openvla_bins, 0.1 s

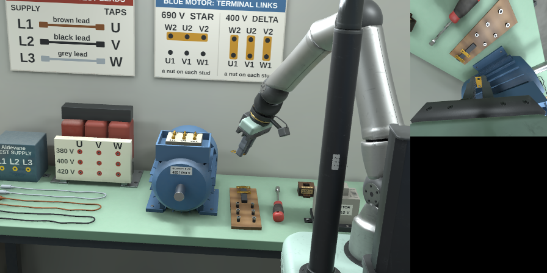R 109 42 1753, -36 76 55, -62 24 -74, 13. Camera 800, 4 -94 -34

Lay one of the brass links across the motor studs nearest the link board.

119 119 121 127 150 136 0
